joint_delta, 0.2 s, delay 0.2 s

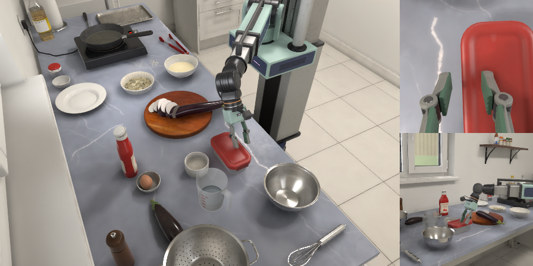R joints -44 89 54 68 22 -70 -51, 472 512 86, 0 49 -87, 100 1 0, 36. Torso joints 601. Camera 953 1157 922, -31 -64 -71, -89 45 -2

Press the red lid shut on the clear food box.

R516510509509504485488500
